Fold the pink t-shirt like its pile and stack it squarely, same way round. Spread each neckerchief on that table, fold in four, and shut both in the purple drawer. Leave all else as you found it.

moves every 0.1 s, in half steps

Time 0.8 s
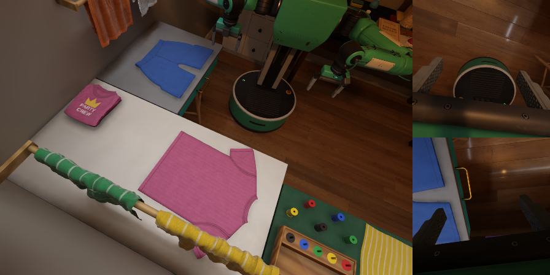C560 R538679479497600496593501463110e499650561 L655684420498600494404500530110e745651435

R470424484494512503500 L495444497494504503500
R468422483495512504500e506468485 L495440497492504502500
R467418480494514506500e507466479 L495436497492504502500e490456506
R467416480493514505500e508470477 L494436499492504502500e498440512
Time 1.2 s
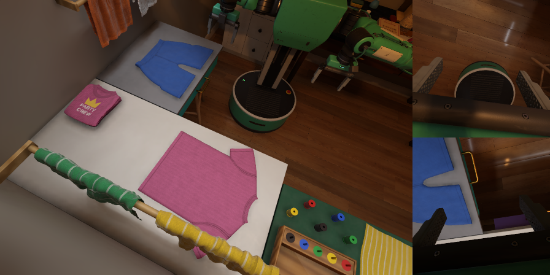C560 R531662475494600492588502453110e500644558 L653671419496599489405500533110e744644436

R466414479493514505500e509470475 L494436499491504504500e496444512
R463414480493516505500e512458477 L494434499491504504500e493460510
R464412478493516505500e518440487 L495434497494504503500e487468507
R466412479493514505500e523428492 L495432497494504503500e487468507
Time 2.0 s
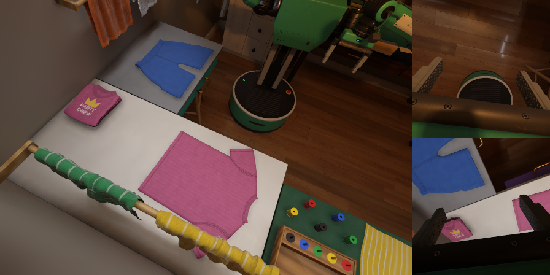C560 R515627466486598485577501436110e509618554 L650645418490597478408499538110e741623442

R469422481494514506500e535442480 L495440497492504502500
R470424484494512506500e532454474 L496442498494504503500
R472428485494512503500 L496446500494504503500
R474434484494512503500 L496450500494504503500e489472512
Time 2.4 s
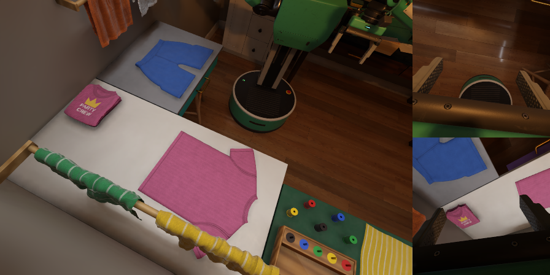C560 R507609461481597483569500428110e516608550 L648631417487595473409499541110e738618444

R478440486495510504500 L496454500495502502500e494462520
R481446490495508504500 L498458499495502502500e494464520
R482452491495508504500 L498462499495502502500
R488468493498506504500 L499474502496502503500
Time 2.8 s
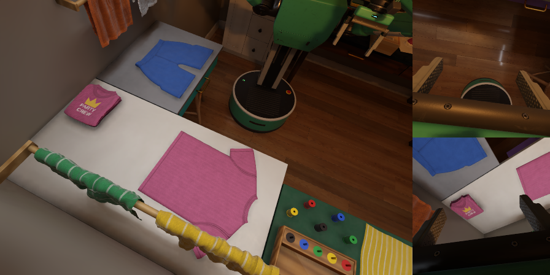C560 R502598458478596481564500424110e522601544 L647622417485594469410500543110e737611448

R497486496
hold
hold
hold
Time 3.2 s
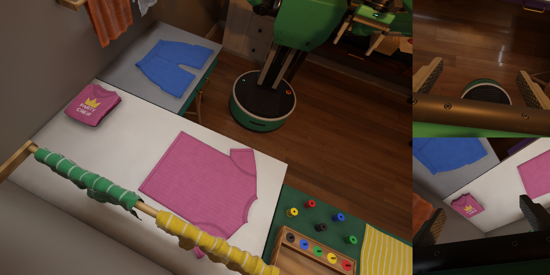C560 R502597458477596481564500423110e524600543 L647622417485594469410500543110e737610448

hold
R504496502 L504498502
R505496503 L505498503
L505496503
R504496505
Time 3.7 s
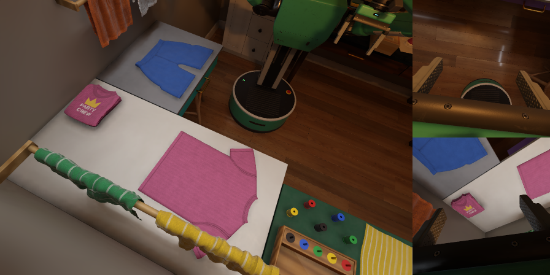C560 R502597458477596481564500423110e524600543 L647622417485594469410500543110e737610448

hold
hold
hold
B503500499
B508499499
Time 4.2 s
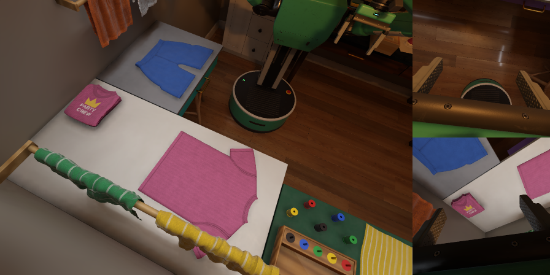C560 R502597458477596481564500423110e524600543 L647622417485594469410500543110e737610448

B515498498
B521497496
B527497495
R502498501 B532496495
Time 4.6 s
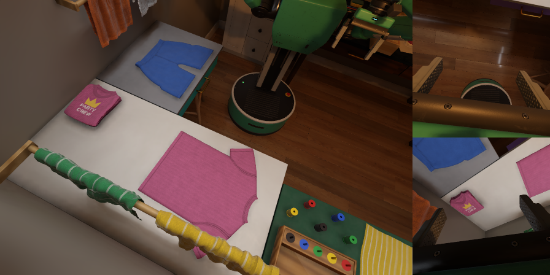C560 R497597452477596482563500422110e520600536 L642622408484594469410500544110e732610439

B536495494
B541495493
B546495492
B550494491
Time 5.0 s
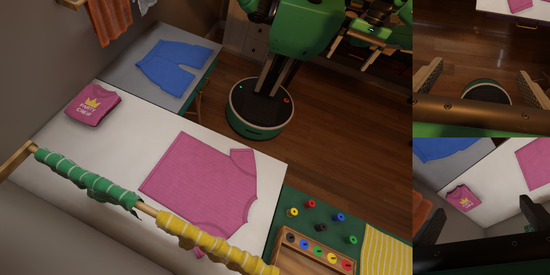C560 R488597439476596482562500421110e513600522 L632622393484594470411500546110e723610421

B553493491
B556493491
B559492490
B560492489
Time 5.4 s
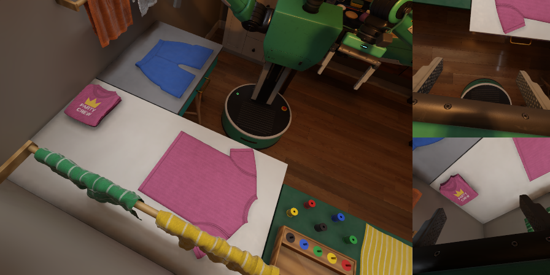C560 R475597421476596483559500419110e501600504 L617622371483594470413500549110e709610397

B561492489
B561493489
B562493490
B561492490
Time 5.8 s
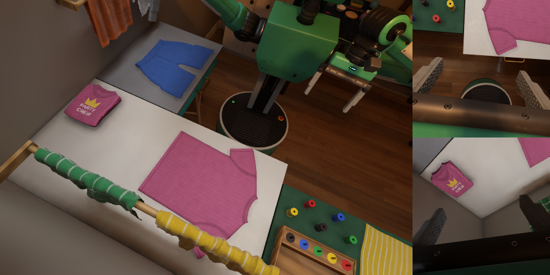C560 R459597403475596483557500418110e489600485 L600622348482594471414500551110e693610371

B559492490
B558493490
B556493490
B552493491
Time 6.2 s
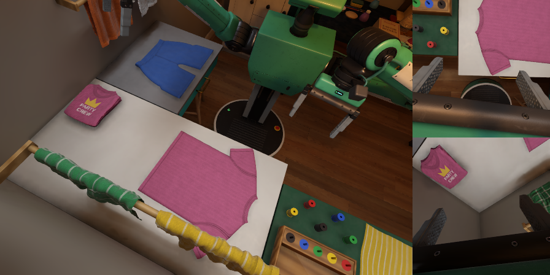C560 R446597387475596484554500416110e476600467 L585622329481594471416500554110e677610346

B549494491
B546494492
B541495493
B535495494
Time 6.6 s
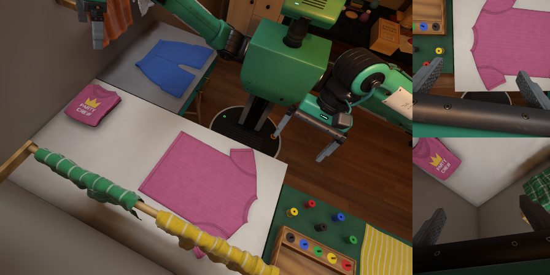C560 R432597372475596485552500415110e466600453 L569622309481594472417500556110e663610327

B530496495
B525497496
B520498496
B513499497
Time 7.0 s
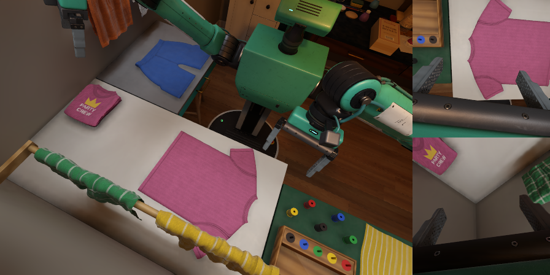C560 R425597365474596485551500414110e460600445 L561622300480594472418500557110e655610317

B507499499
hold
hold
hold
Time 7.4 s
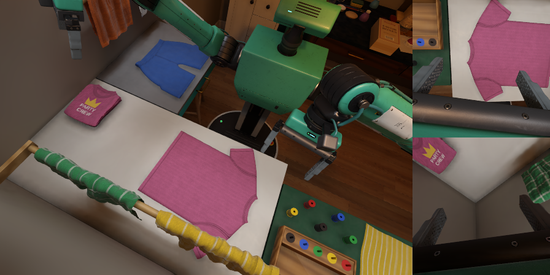C560 R424597364474596485551500414110e459600444 L560622299480594472418500557110e654610315

hold
hold
hold
hold
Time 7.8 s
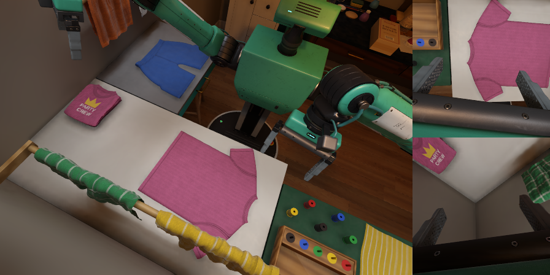C560 R423597364474596485551500414110e459600443 L560622299480594472418500557110e654610315

R513512505500498500460 L504510509500498500460
R522530505500496500460 L505524516500494500460
R527542505500494500460 L504534522501492498460
R533548506501494498464 L504538527503492499460
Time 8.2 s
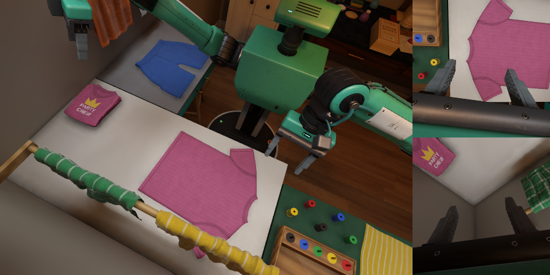C560 R427603364475596485553500415061e456604448 L560626302482594472416500554070e655611315

R537554506501492498500 L505542530503492499472
R540558506501492498500 L508548532503490499500
R544566507501490498500 L506554535503488499500
R546570507501490498500e480532528 L505556537503488499500e503508495
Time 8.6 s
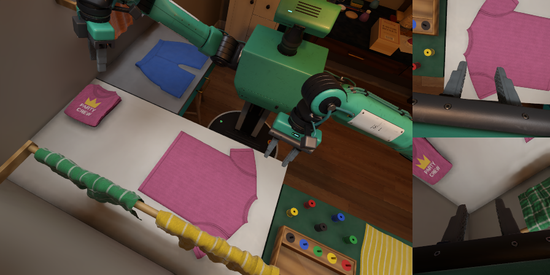C560 R435616365476596484558501419042e450611454 L560637308484595472412499548042e656615313

R550576508501490498500e482532529 L506560540503488499500
R552578509502490496500e482536525 L507560542503486499500
R554582509502488496500e482540522 L506566544504486497500
R553584508501488498500e483538518 L506566544504486497500
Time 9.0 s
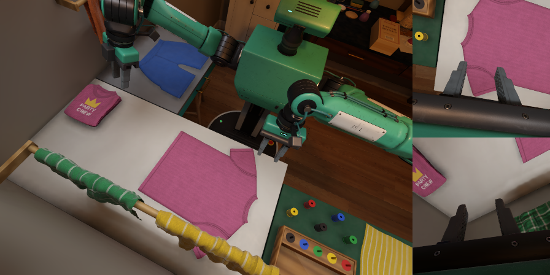C560 R444632367479596483564501423042e446619461 L561649316488595472408500540042e656616312

R554588509501488498500e484536517 L508570545503486499500
R558590510502488496500e486534513 L507570547503486499500
R559588509502488496500e488532510 L505570546504486500500
R557590508501488498500e489532508 L507572547504484500500
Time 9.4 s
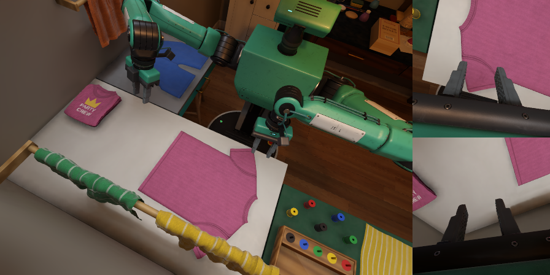C560 R458654369482597482571500430042e443627465 L562667327492596473404500528042e653619310

R557590508501488498500e491528504 L507572547503484499500
R556588510502488496500 L507568547504486497500
R554586509502488496500 L505566546504486500500
R556586510503488499500 L506568544504486500500
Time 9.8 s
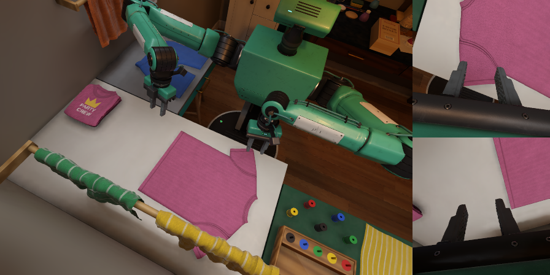C560 R470674371485597482577500436042e441633465 L562683337496597475401500517042e646623308

R554582509503488499500e493514487 L507566542503486499500
R553580508501488498500e495508488 L507564542503486499500
R548576508501490498500 L505560541504488500500
R545572508501490498500 L505556537503488499500
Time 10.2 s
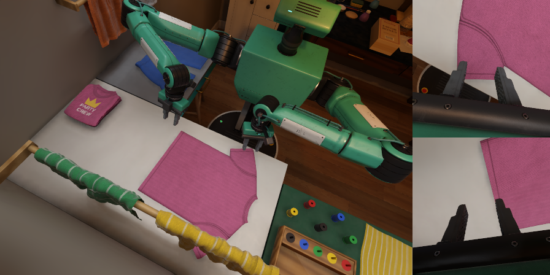C560 R479690372487597482582500443042e440636462 L563696345498597477400500508042e639628307

R544568507501490498500 L504554534503488499500
R540562506501492498500 L504550534502490501500
R538556505501492498500 L505544530502490501500
R536550505501492498500e501498469 L505540525502492501500
